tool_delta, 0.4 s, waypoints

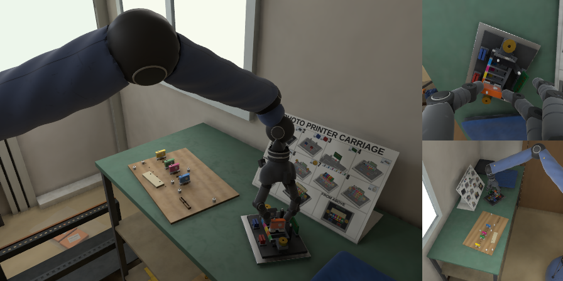R 187 641 729, 1 98 -19, 91 7 41, 66, tips 0 -29 177, 15 90 178, -15 30 180. Base. Camera 736, 0 47 88, 100 1 0

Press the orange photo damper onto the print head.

R504502503500499500485t500513496i500500500m500482495 B500500500
